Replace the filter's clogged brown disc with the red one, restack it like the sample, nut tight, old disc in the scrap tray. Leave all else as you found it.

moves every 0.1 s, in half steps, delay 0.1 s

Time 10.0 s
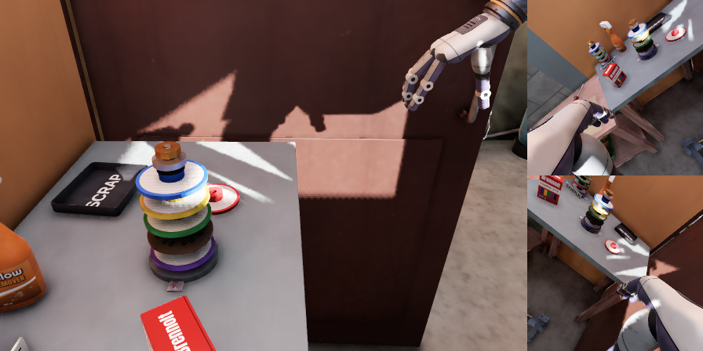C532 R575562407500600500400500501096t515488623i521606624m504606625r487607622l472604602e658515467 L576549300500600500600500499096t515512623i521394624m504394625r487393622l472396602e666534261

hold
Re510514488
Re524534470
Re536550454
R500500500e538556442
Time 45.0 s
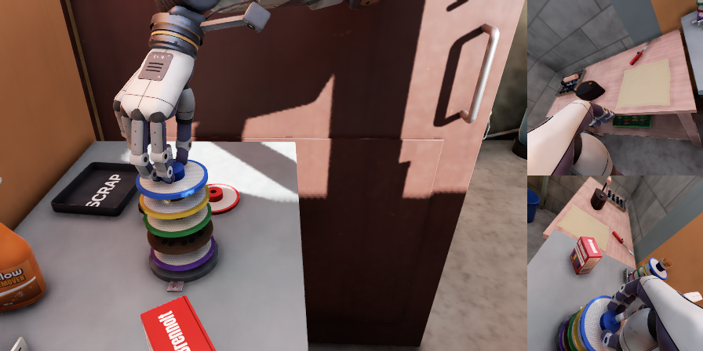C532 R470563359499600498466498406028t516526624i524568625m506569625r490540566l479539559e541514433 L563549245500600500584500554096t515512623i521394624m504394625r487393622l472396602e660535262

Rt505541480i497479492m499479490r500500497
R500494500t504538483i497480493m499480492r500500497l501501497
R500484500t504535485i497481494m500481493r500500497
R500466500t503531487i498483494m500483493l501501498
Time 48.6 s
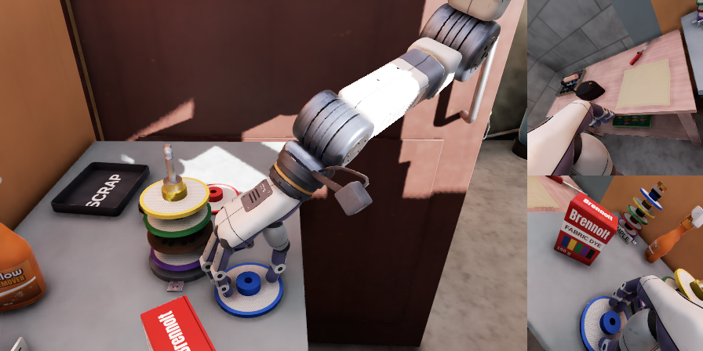C532 R494597343498600499404498472045t515517624i524577625m506577625r490541560l478540555e575538411 L563549245500600500584500554096t515512623i521394624m504394625r487393622l472396602e660535262

R500446500r500500502
R500436500
R500444500
R500466500
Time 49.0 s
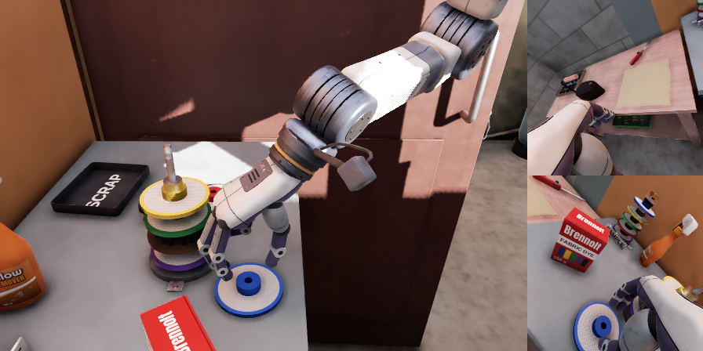C532 R494589343498600499404497472045t515517624i523576625m506577625r490540566l479539559e574538413 L563549245500600500584500554096t515512623i521394624m504394625r487393622l472396602e660535262

R498486500
hold
hold
hold
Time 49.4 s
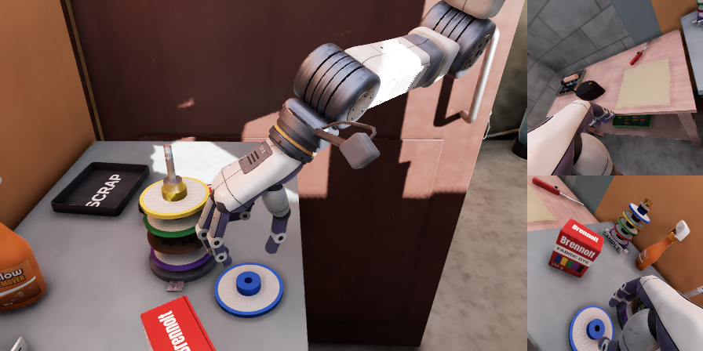C532 R494584343498600499404498472045t515517624i523576625m506577625r490540566l479539559e574538413 L563549245500600500584500554096t515512623i521394624m504394625r487393622l472396602e660535262

Ri500502501m500499500
Rt500493502i499509502m499491497
Rt500483501i496519501m499475480
Rt500475499i493524498m499468459
Rt500478498i494520497m500479459
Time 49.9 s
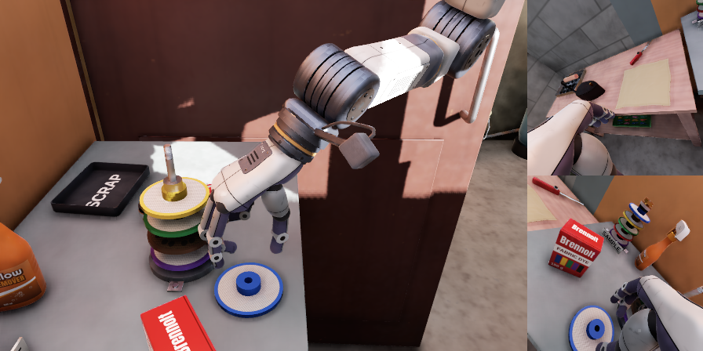C532 R494584343498600499404498472051t515510626i522585627m506566620r490540566l479539559e574538413 L563549245500600500584500554096t515512623i521394624m504394625r487393622l472396602e660535262

Ri498512497m500491471
Rt500494499i498505499m501499488
Rm501499494
Ri498500500
